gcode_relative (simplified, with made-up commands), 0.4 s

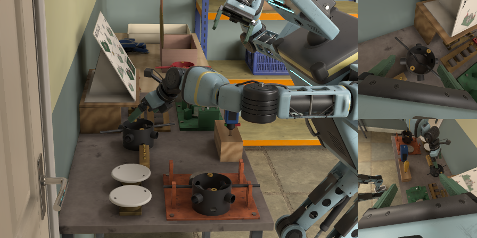R 324 -281 1170, 45 61 -64, 89 -24 40, 110. L 660 -122 948, 45 -53 -72, -76 -64 -1, 110. Camera 950 1637 1630, -21 -91 -37, -98 22 2

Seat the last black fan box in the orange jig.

T2 G91 G1 X2.9 Y-25.8 Z-1.6 A-0.3 B-0.2 C-0.8 S110.0
